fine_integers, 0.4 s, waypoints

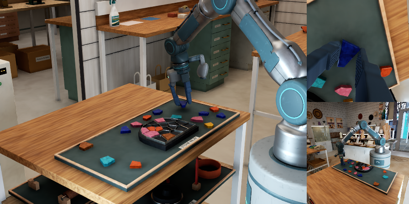R 475 -460 927, -18 -9 -98, -86 -47 20, 33. Base. Camera 134 1071 1516, 29 -89 -35, -95 -30 -1
47550,-46036,92748,25547,-15132,-1639,3302,0,0,0

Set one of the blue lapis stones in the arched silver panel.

47607,-39229,95559,26415,-13293,-1538,2222,-1,1,0
